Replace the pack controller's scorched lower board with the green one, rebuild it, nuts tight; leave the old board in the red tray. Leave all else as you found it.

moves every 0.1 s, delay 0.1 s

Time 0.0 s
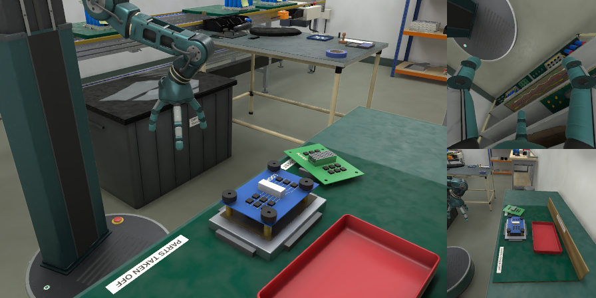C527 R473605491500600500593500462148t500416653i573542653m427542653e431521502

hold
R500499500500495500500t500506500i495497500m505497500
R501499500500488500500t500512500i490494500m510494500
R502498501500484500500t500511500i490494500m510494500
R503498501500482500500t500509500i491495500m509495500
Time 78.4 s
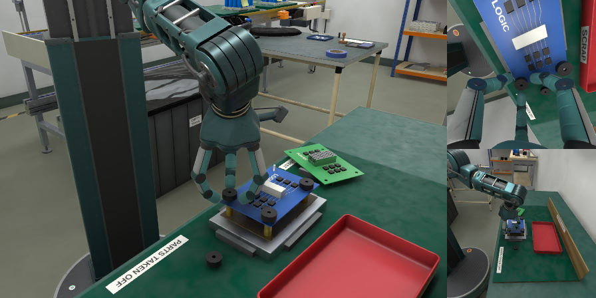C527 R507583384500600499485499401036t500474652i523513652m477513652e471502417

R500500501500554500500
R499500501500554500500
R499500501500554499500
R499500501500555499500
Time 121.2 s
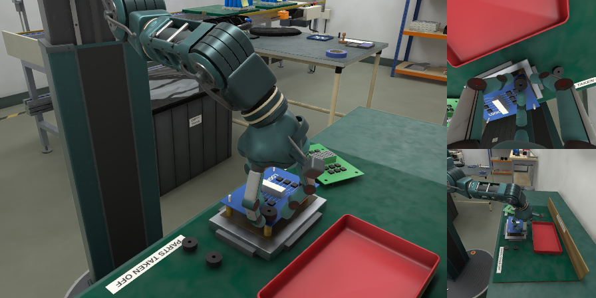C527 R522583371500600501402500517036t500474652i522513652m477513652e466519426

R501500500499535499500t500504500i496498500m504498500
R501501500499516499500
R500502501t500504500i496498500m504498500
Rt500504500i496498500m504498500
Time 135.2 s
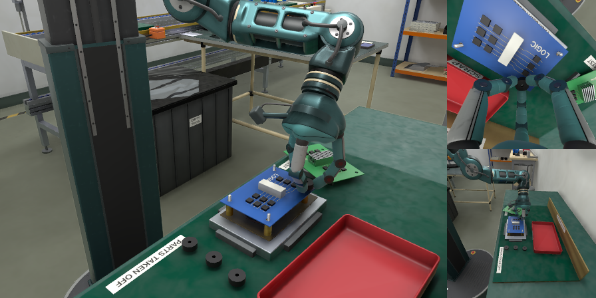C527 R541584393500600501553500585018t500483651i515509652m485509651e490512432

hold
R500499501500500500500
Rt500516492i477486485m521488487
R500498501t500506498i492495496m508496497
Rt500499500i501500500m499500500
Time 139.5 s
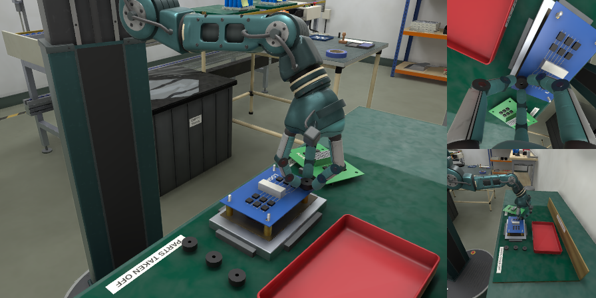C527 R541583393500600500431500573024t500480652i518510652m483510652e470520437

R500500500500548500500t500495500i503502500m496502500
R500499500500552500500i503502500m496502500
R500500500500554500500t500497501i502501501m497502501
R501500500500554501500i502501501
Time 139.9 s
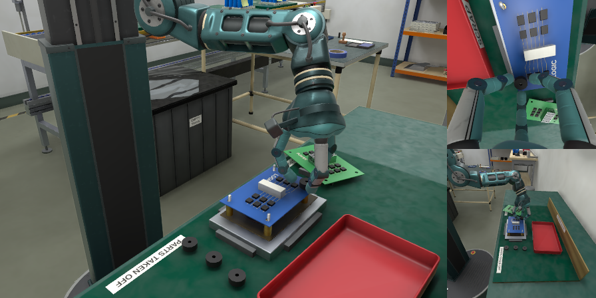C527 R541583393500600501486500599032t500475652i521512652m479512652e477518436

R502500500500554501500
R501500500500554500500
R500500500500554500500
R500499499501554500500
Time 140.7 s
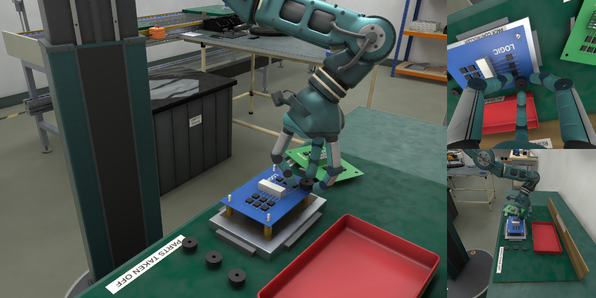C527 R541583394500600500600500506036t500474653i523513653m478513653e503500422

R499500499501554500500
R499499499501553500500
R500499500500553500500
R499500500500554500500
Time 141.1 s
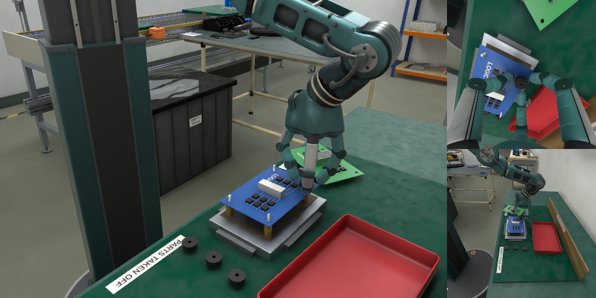C527 R541583393500600500565500424036t500474653i523513653m478513653e504495413

R499501500500554499500
R500501500500554499500
R500500501500554500500
R499500501500554500500
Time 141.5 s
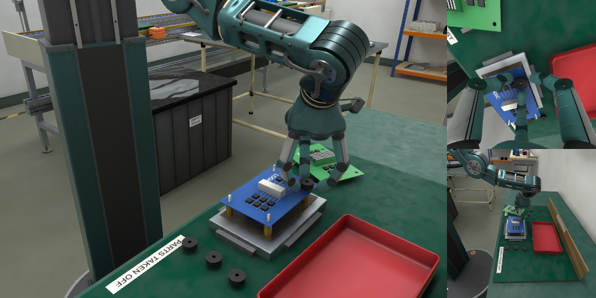C527 R541583393500600500499500400036t500474653i523513653m478513653e491506415

R499500500500554499500
R499500500500553499500
R499500501500554500500
R499500501500554500500
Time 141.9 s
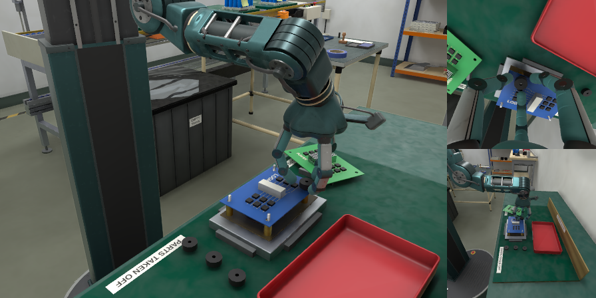C527 R541583393500600500426500433036t500474653i523513653m478513653e478515424

R500500501500553500500t500506500i495497500m505497500
R500501501500550500500
R501500500500541499500t500506500
R501500500500522499500t500502499i498499499m502499499
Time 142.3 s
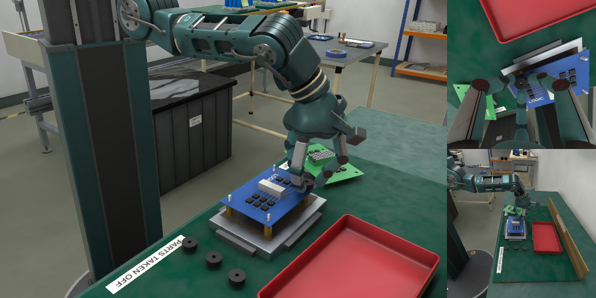C527 R541583393499600500401499514026t500479653i519511653m481511653e470519433

Rt500505498i493496497m507496497
R500500500500501500500t500509496i489493494m512493494
R500500500t500509496i488493494m512493494
Rt500506498i492495497m509495496
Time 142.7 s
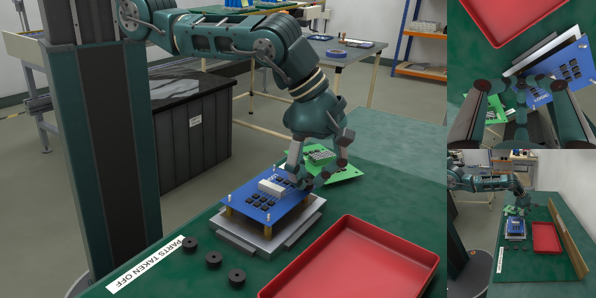C527 R541583393500600501403500526019t500483651i515509651m484509652e469520435

Rt500503499i495497498m506497497
Rm506497498
R499501500
R499502500
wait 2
R499502500500479501500
R499502500500458501500
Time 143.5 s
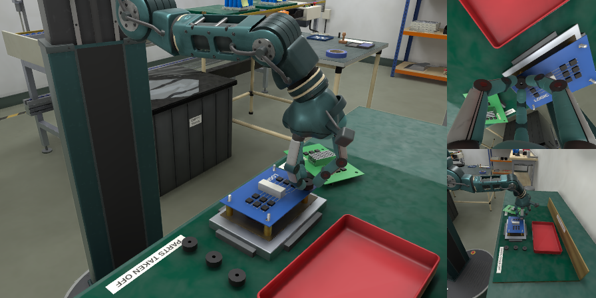C527 R541583393501600500403501526019t500482652i515509652m484509652e469520435

R499502500500449500500
R499502500500446500500
R500502500500445500500t500505498
R500502500501445500500m507496497
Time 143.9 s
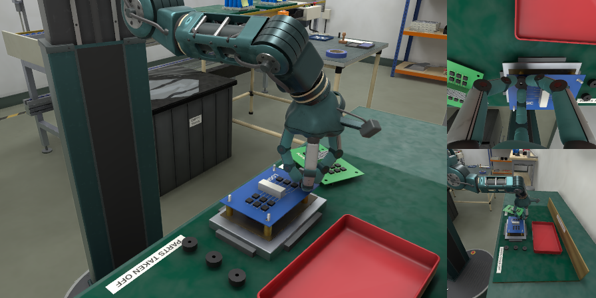C527 R541583393500600499410500457019t500482652i515509651m484509652e474517428

R500501499501445501500t500506498i494496497m508495496
R500501500501445501500t500507497i492495496
R500502500501445500500m509494495
R500502500501445500500
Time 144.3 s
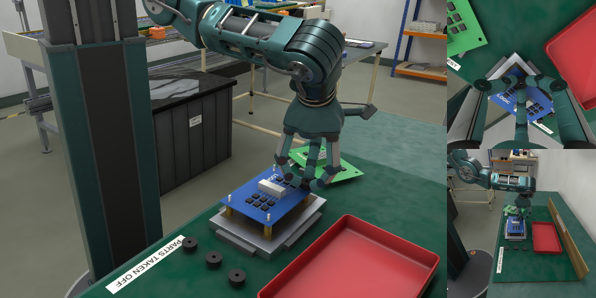C527 R541583393500600499461499408019t500482652i515509651m484509652e486510418

R500501500500445501500
R500501500500445501500t500508496i491494495m509494495
R500501500500445501500
R500501500500445501500
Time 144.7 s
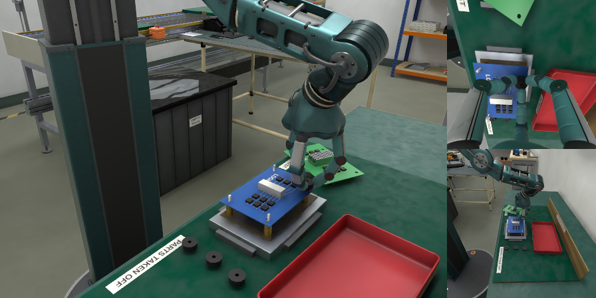C527 R541583393501600500540499409019t500482652i515509651m485509651e500499413

R499501500500445501500
R499501500500445500500
R499502500499445500500t500504499i497497499m504497499
R499502500499445500500
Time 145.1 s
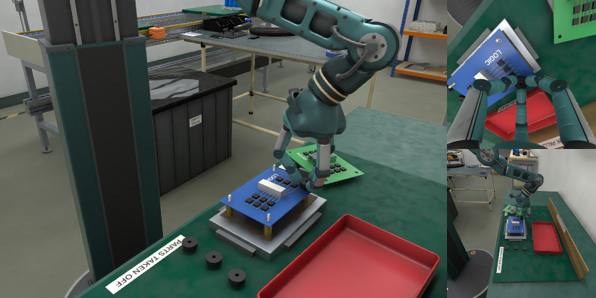C527 R541583393501600501595499468018t500482651i515509651m485509651e505497417

R499502500499445501500i496497499m504496499
R499502500499445501500i495496498m505496497
R499502500499445500500t500505498i495496497m505495497
R499502500499445500500i494495497m506495497
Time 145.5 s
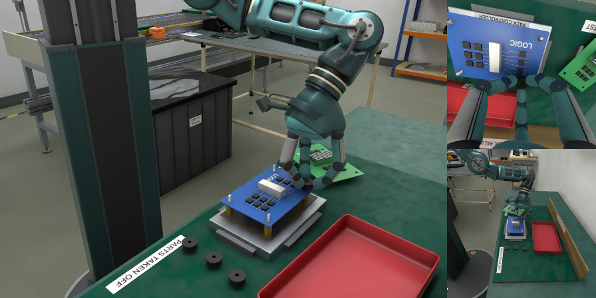C527 R541583393501600501583499556019t500482652i516509652m484509652e497507428

R499502500499445500500i494495497m506495497
R499502500500445500500i495496498m506495497
R499502500500445500500i495496498m506495497
R499502500499445500500t500504498i496496498m505496497
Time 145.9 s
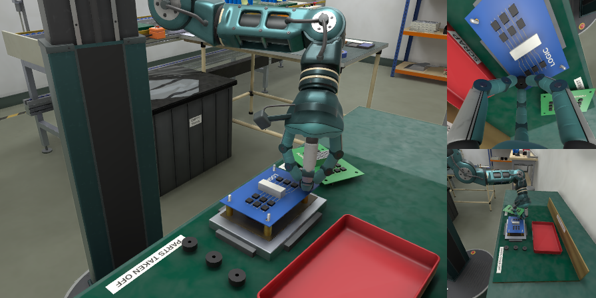C527 R541583393500600501514499599019t500482652i515509651m485509652e483516434

R499502500499447500500t500502499i498498499m502498499
R499502500500450499500t500499500i500500499m499500500
R499502499500463499500t500499500i501501500
Rt500498500i502501500m498501500
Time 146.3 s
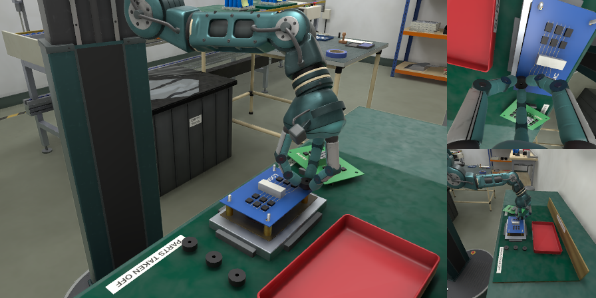C527 R541583393499600501440499580020t500481652i516509651m484509652e472520437

R500502500500508500500t500498500i502501500m498501500
R500502500500530500500t500495500i505503500m496502500
R500501500500544500500t500494501i505503501m494503501
R500500500500551500500
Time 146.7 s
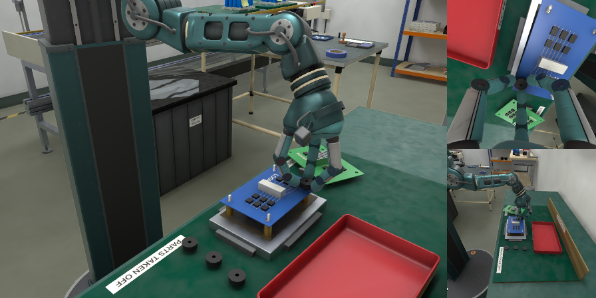C527 R541583393500600500446500584026t500478652i518510651m481511652e472520437

R501500500500554500500i503502501m498501500
R502499500500555500500
R501499500500555500500
R501500500500555500500
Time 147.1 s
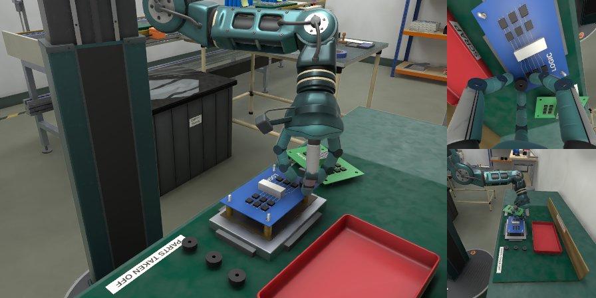C527 R541583393501600501522499597035t500474652i522513652m478513652e484516434

R501500500500554501500
R500499499501554501500m499500500
R500500499501555500500
R500500499500554500500
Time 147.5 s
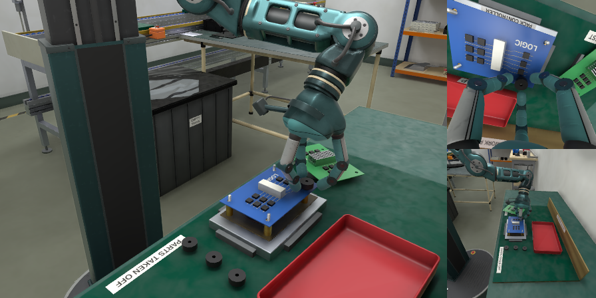C527 R541583393500600500587500549035t500474653i523513652m478513652e498506427

R500499499500554501500
R499499500501554500500
R499500500500554500500
R499500499500555500500
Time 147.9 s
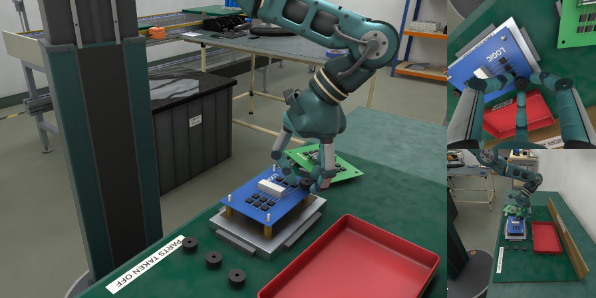C527 R541583393500600500595500469036t500474653i523513652m477513652e506496417

R500500499500555500500
R499500500501554500500
R500500500501554499500
R499500500500555499500
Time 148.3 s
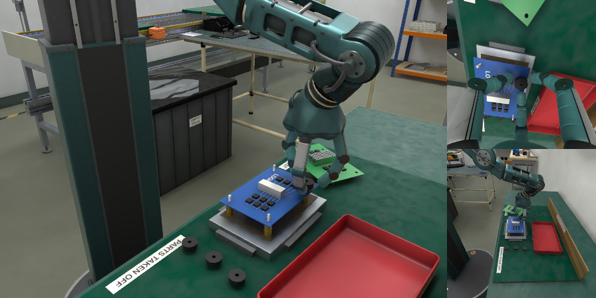C527 R541583393500600499551500414036t500474653i523513652m477513652e499499413

R499500501500554500500
R499500501500554500500
R499501500500554500500
R499501500500554500500
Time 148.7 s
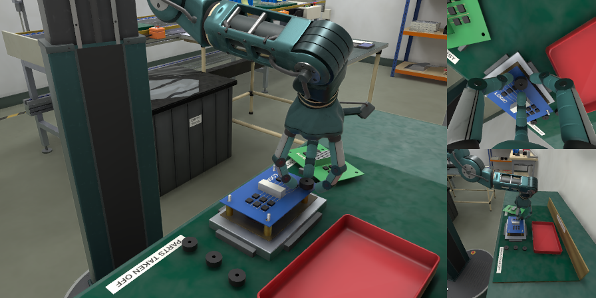C527 R541583393500600500471500404036t500474653i523513652m477513652e485511419

R500500501500554499500
R500500501500555499500
R499500501500554500500t500504500i497498500m503498500
R500500501500551500500t500505500i496498500m504498500
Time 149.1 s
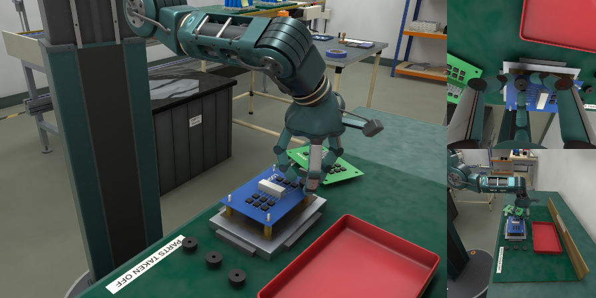C527 R541583393500600500406500467036t500474653i523513652m477513652e474518429

R500500500500546500500t500505500i496498500
R501500500500529499500t500505500i496498500m504498500
Rt500501500i496498500m504498500
Rt500502499i498499499m501499499
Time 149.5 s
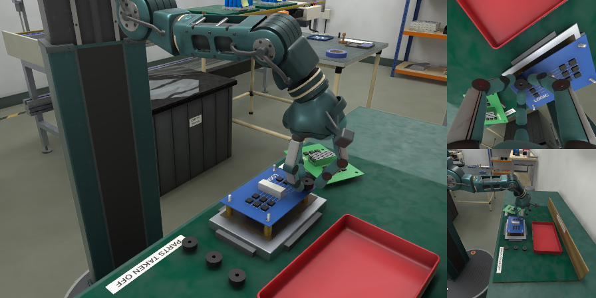C527 R541583393500600500404500529026t500479653i519511652m481511652e469520435

Rt500505498i495497498m505497498
Rt500508497i492495496m508495496
Rt500506498i493496497m507496497
R499500500500491500500t500507497i493496496m507496496
R499500500500473501500
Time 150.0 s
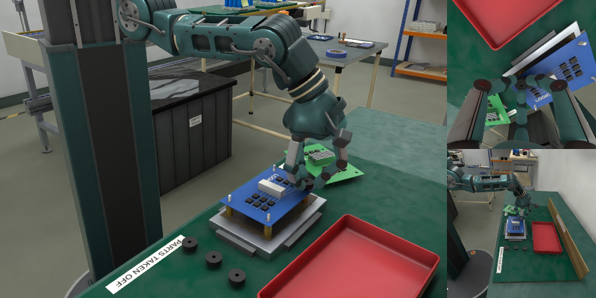C527 R541583393501600500405500530020t500481652i516509651m483510651e469520435

R499501500500458501500m507496497
R499500500500449500500t500508496i492496496m508495496
R499500500500445500500t500509496i491495495m509495496
R499500500500445500500t500510496i489494495m511494495
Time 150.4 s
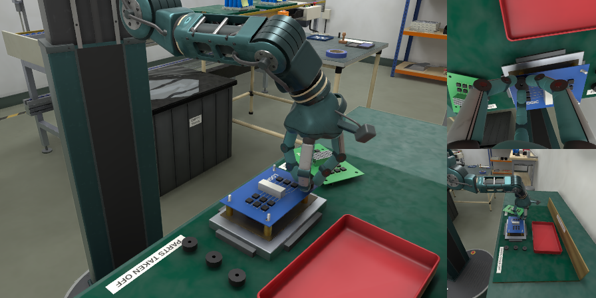C527 R541583393500600500401500485020t500481652i515509651m484509651e473518430

R499500499501445500500
R499500499501444500500
R499500499501444500500m510494495
R499500499500445501500
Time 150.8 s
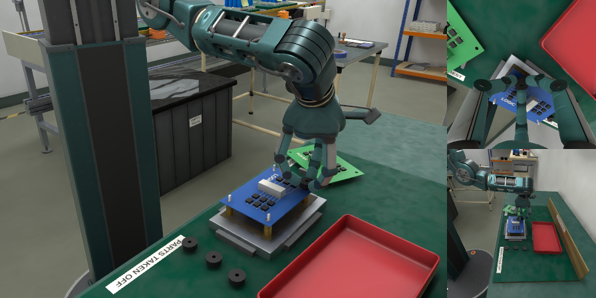C527 R541583393500600499444500417020t500482652i515509651m484509651e483512420

R500500499500445501500
R500500499500445501500
R500500499500445501500
R500500499500445501500
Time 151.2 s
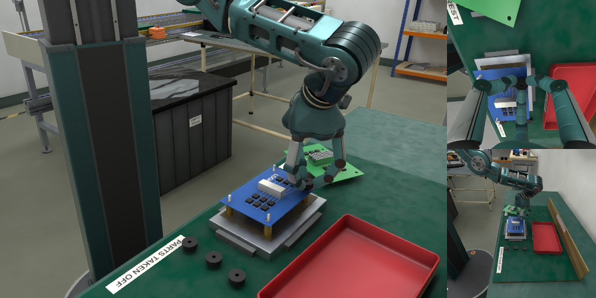C527 R541583393501600500534500406019t500482652i515509651m484509651e497501413

R500500499499445501500
R500500500499445500500
R500500500499445500500
R500500500499444500500
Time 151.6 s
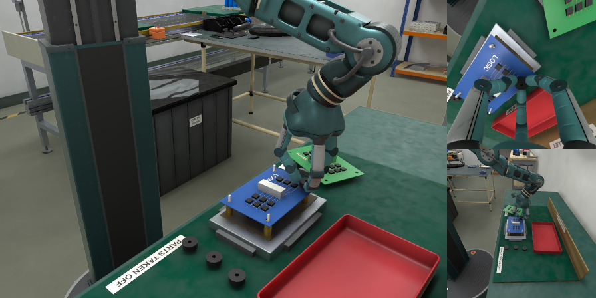C527 R541583393501600501592500462019t500482652i515509651m484509651e506496416

R500500500499445500500
R500501500499445500500
R500501500499445500500
R500500500499445500500
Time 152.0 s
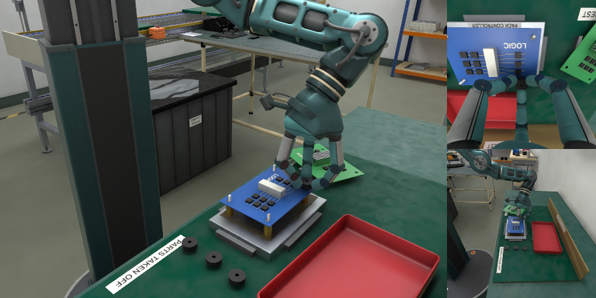C527 R541583393501600501590499543019t500482652i515509651m484509651e499505426

R500501500499445500500
R500501501500445500500
R500501501500445500500
R500501501500445499500
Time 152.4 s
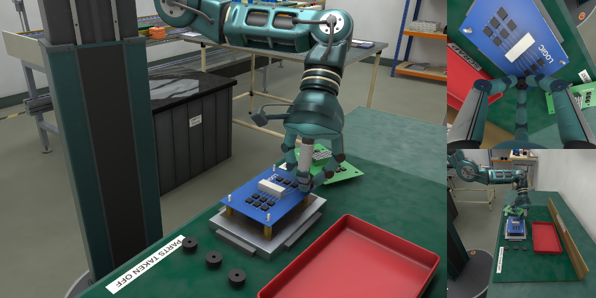C527 R541583393500600501528499596019t500482652i515509651m484509651e485515434

R499501501500446499500t500507497i492495496m507496497
R499501501500449499500t500502499i498499499m502499499
R499501500500453499500t500499500i501500500m499500500
R499501500500470499500t500499500i501501500
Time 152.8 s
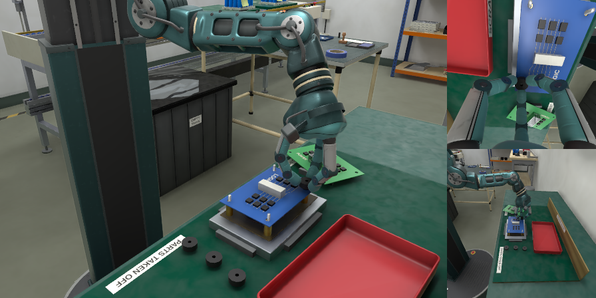C527 R541583393499600500458500591020t500482652i515509651m484509651e473519437

R499501500500492499500t500498500i502501500m499501500
R499501501501516500500t500498500i502501500m498501500
R500501501501536500500t500494500i504503500m495503500
R500501500501547500500t500494500i505503501
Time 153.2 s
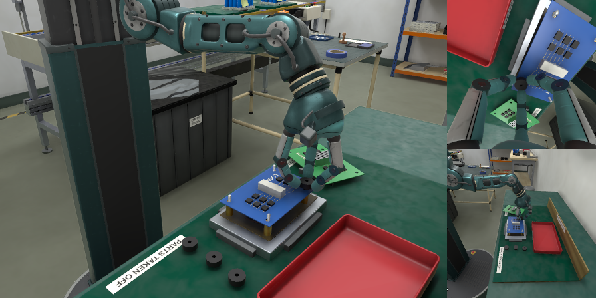C527 R541583393500600499432500574024t500480652i517510652m482510652e471520437

R501499500500552500500t500496500m497502501
R502499500500554500500
R502500500500555500500
R501500500500555500500
